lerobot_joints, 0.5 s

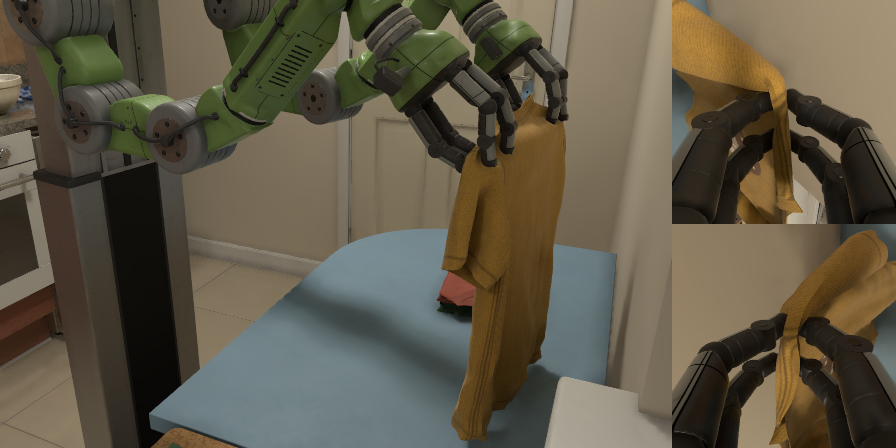R joints -4 21 55 62 145 115 -34, 719 -135 407, 69 11 -72, -72 0 -69, 0, tips 20 -1 145, 18 9 149, -18 6 148, -18 -10 148. L joints -8 20 57 59 144 113 -31, 719 108 407, 69 -11 -72, 72 0 69, 0, tips 19 5 148, 18 -10 148, -18 -8 148, -18 4 147. Torso joints 726. Base. Camera 930 -765 574, -51 78 -36, 84 55 0
{"right_j1.pos": -4.4, "right_j2.pos": 20.8, "right_j3.pos": 54.6, "right_j4.pos": 62.4, "right_j5.pos": 145.3, "right_j6.pos": 114.5, "right_j7.pos": -34.4, "right_grip.pos": 0, "right_thumb_x.pos": 19.9, "right_thumb_y.pos": -0.9, "right_thumb_z.pos": 145.4, "right_index_x.pos": 18.4, "right_index_y.pos": 8.9, "right_index_z.pos": 149.3, "right_middle_x.pos": -18.4, "right_middle_y.pos": 6.1, "right_middle_z.pos": 148.2, "right_ring_x.pos": -18.4, "right_ring_y.pos": -9.6, "right_ring_z.pos": 148.4, "left_j1.pos": -7.7, "left_j2.pos": 20.2, "left_j3.pos": 56.8, "left_j4.pos": 59.5, "left_j5.pos": 143.9, "left_j6.pos": 112.6, "left_j7.pos": -31.1, "left_grip.pos": 0, "left_thumb_x.pos": 19.4, "left_thumb_y.pos": 5.4, "left_thumb_z.pos": 147.8, "left_index_x.pos": 18.4, "left_index_y.pos": -9.6, "left_index_z.pos": 148.3, "left_middle_x.pos": -18.4, "left_middle_y.pos": -8.2, "left_middle_z.pos": 148.0, "left_ring_x.pos": -18.4, "left_ring_y.pos": 3.6, "left_ring_z.pos": 146.9, "t1.pos": 726.3, "forward.pos": 0.0, "left.pos": 0.0, "turn_left.pos": 0.0}

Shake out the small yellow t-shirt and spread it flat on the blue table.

{"right_j1.pos": -5.3, "right_j2.pos": 28.4, "right_j3.pos": 47.4, "right_j4.pos": 56.8, "right_j5.pos": 146.5, "right_j6.pos": 105.8, "right_j7.pos": -29.9, "right_grip.pos": 0, "right_thumb_x.pos": 18.7, "right_thumb_y.pos": 23.9, "right_thumb_z.pos": 129.1, "right_index_x.pos": 18.4, "right_index_y.pos": -35.0, "right_index_z.pos": 117.7, "right_middle_x.pos": -18.4, "right_middle_y.pos": -34.7, "right_middle_z.pos": 117.6, "right_ring_x.pos": -18.4, "right_ring_y.pos": 32.0, "right_ring_z.pos": 118.9, "left_j1.pos": -8.2, "left_j2.pos": 28.0, "left_j3.pos": 49.4, "left_j4.pos": 54.0, "left_j5.pos": 145.5, "left_j6.pos": 104.1, "left_j7.pos": -26.8, "left_grip.pos": 0, "left_thumb_x.pos": 18.3, "left_thumb_y.pos": -24.5, "left_thumb_z.pos": 128.5, "left_index_x.pos": 18.4, "left_index_y.pos": 32.5, "left_index_z.pos": 118.6, "left_middle_x.pos": -18.4, "left_middle_y.pos": 32.9, "left_middle_z.pos": 118.7, "left_ring_x.pos": -18.4, "left_ring_y.pos": -34.9, "left_ring_z.pos": 118.0, "t1.pos": 726.3, "forward.pos": 0.0, "left.pos": 0.0, "turn_left.pos": 0.0}
